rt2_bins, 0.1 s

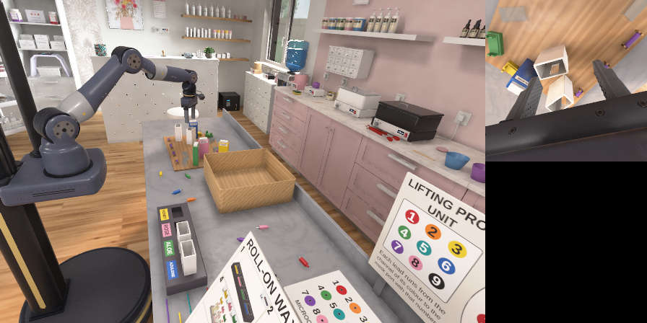R 594 324 171, 0 -1 -100, -57 -82 1, 72. Base. Camera 348 -1033 645, 35 81 -47, 93 -36 7

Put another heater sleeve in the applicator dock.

0 129 135 121 128 128 128 88 128 128 128
